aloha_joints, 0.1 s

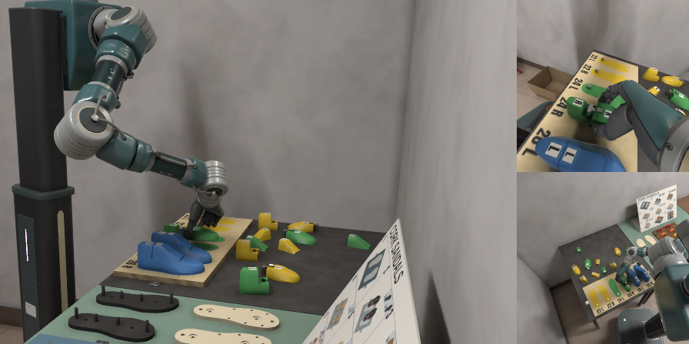R joints -51 18 31 108 84 -63 -55, 150 -290 60, -14 38 -91, 94 34 0, 44, tips 14 16 124, 24 73 125, 7 78 125, -11 43 56, -22 42 51. Torso joints 814. Base. Camera -842 -1167 511, 81 55 -21, 56 -83 4
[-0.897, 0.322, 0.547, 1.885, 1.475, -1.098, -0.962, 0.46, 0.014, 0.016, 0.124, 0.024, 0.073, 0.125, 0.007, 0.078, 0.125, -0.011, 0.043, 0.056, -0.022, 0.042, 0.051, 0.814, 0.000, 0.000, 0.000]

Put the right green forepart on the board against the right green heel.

[-0.886, 0.320, 0.539, 1.865, 1.473, -1.093, -0.977, 0.30, 0.017, 0.045, 0.117, 0.023, 0.059, 0.122, 0.006, 0.064, 0.122, -0.010, 0.043, 0.056, -0.022, 0.042, 0.051, 0.814, 0.000, 0.000, 0.000]
